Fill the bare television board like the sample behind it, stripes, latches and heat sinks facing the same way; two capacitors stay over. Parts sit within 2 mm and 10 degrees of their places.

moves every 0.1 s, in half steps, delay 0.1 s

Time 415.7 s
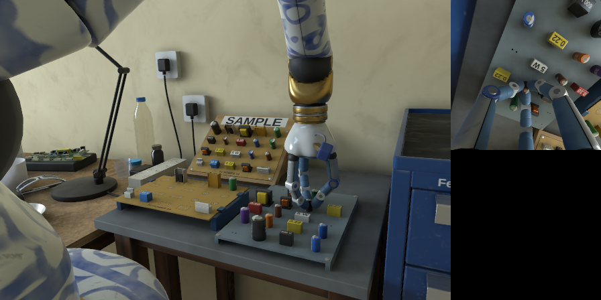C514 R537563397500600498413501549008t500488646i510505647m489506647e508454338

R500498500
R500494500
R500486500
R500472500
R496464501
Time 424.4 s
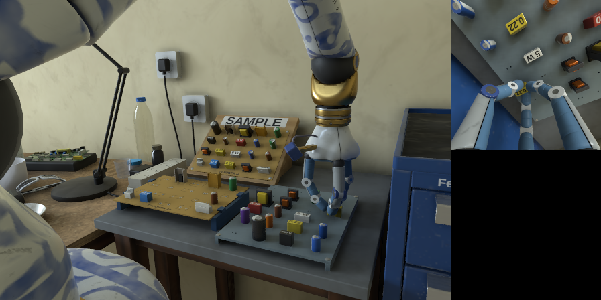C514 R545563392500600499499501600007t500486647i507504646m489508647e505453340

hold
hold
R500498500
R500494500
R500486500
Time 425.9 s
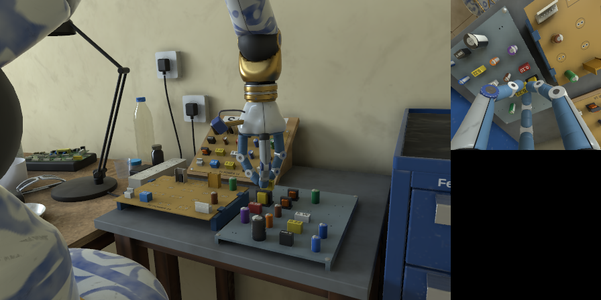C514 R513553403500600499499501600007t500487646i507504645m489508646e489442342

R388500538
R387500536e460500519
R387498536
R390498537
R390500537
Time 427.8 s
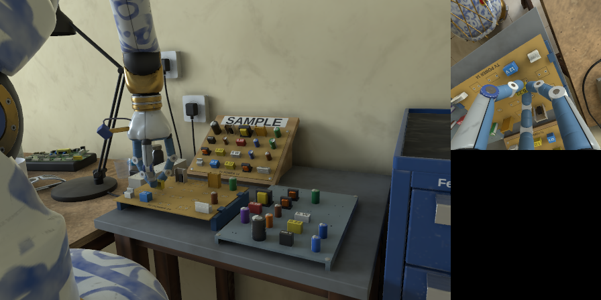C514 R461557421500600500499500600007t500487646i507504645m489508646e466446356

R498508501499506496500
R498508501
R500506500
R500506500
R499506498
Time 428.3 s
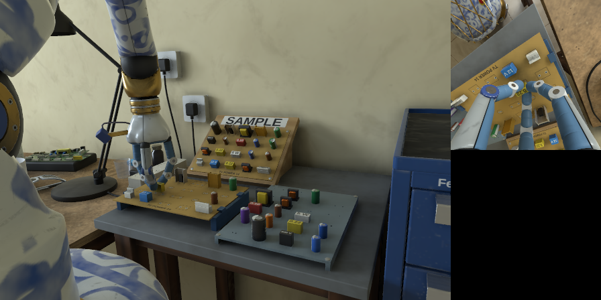C514 R461558421502600499502501600007t500487646i507505646m490508646e464447357

R500506500
R502504499
hold
hold
hold
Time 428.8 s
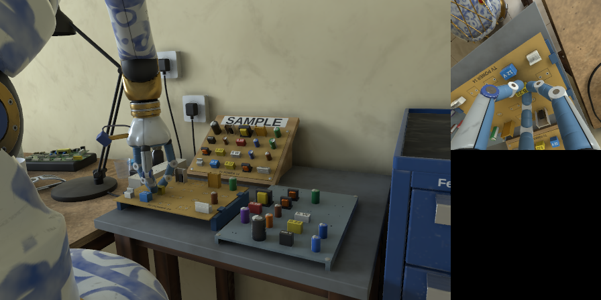C514 R461560421502600499502501600007t500487646i507505646m490508646e464447357

Rt500503499i497499499m504496498
Rt500501500i499500500m501500500
Rt500499500i501500500m499500500
R500500500t500498500i501501500m499501500
Rt500498499i502501499m498501499
Rt500497500i503502500m497501500
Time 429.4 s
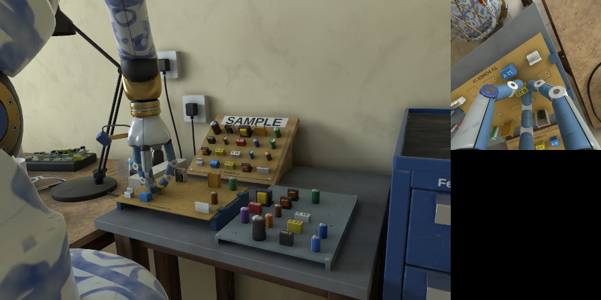C514 R461560421502600499502501600010t500485647i509505646m488509647e464447357

Rt500493500i509505500m493503500
Rt500494500i509505500m494502500
Rt500496500i507504500m496501500
Ri504502501m498500500
R500496500
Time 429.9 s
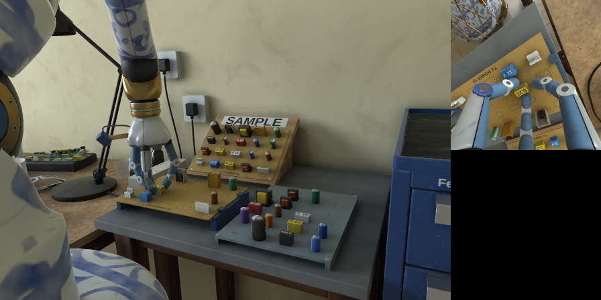C514 R461560421502600499502501600026t500478646i518510646m482511646e464447357

R500492500
R502484499
R507472496500502500500
R523470485500504500500
R547478469500508500500
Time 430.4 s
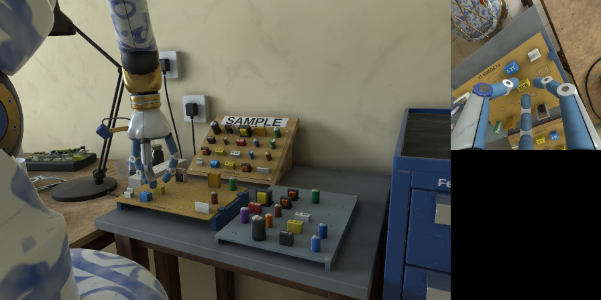C514 R462555420502600499503501600028t500478646i519511647m481511646e464445356

R571488455498514501500
R587496447498516501500
R596498442500516500500
R596498439500518500500
R595500437500518500500
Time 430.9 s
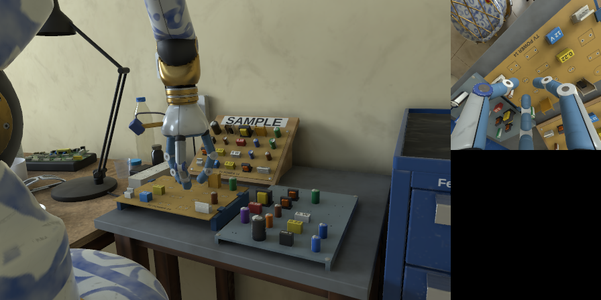C514 R483553406502600499517501599028t500478646i519511647m481511646e472439346

R596500439500518500500
R596500439500518500500
R596500439500518500500
R596500439500518500500
R596498439500516500500
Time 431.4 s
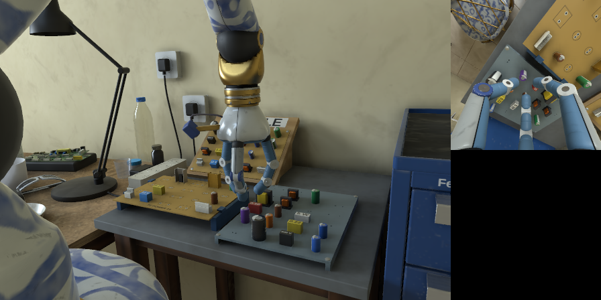C514 R510553389501600500534500594028t500478646i519511647m481511646e482435337

R596500439500516500500
R593502441500518500500
R578510451500516500500
R553520465499510498500
R530524480499504498500
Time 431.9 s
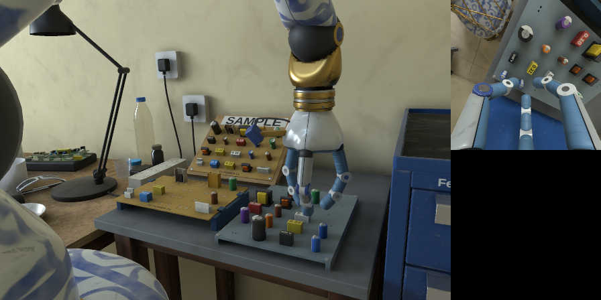C514 R534555373500600500548500588028t500478646i519511647m481511646e492437330

R512518492
R503510498
R500504500
hold
hold
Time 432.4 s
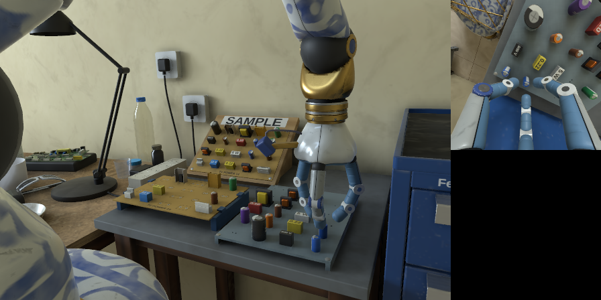C514 R536558372500600500549500587028t500478646i519511647m481511646e495439331

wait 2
R498510501500502500500t500505500i495497500m504497500
R498520501501502502500
R500520500t500505500i495497500m504497500
R500514500t500505500i495497500m504497500
R500508500t500505500i495497500m504498500
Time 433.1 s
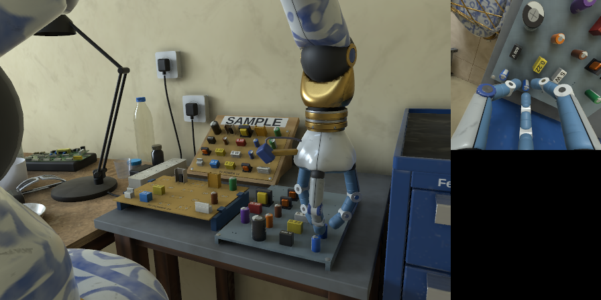C514 R536562372500600500549500587018t500483646i515509647m485509647e497440332

Rt500505500i495497500m504498500
R500500500t500505500i495497499m505498500
Rt500501499i497498498m502499499
Rt500504497i493496496m506496496
Rt500507495i489494493m510494493
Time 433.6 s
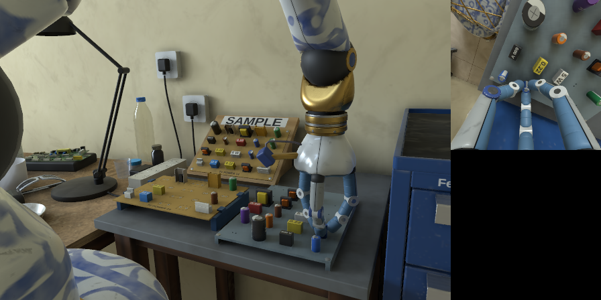C514 R536562372500600500549500587009t500488647i511506648m488507648e497441332

Rt500508496i488494493m511494493
Rm510494494
Ri489494494
R500498500
R500494500
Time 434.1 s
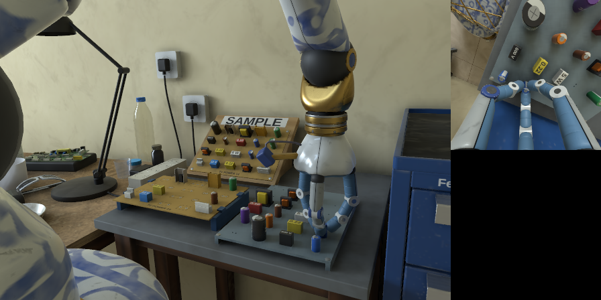C514 R536563372500600500549500587008t500488646i510505646m489506646e497441332

R500486500
R498474501
R496464505
R479466519
R459474536
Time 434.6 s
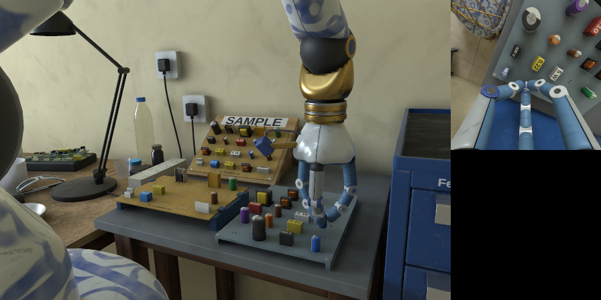C514 R536557372500600500549500587008t500488646i510505646m489506646e495438331

R436486559
R418496576
R409500584
R408500585
R407500583
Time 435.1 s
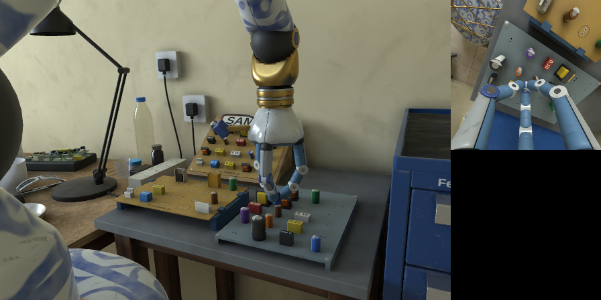C514 R518554389500600500549500587008t500488646i510505646m489506646e486438337

R408500582
R412500580
R418500576
R438504558
R459508536
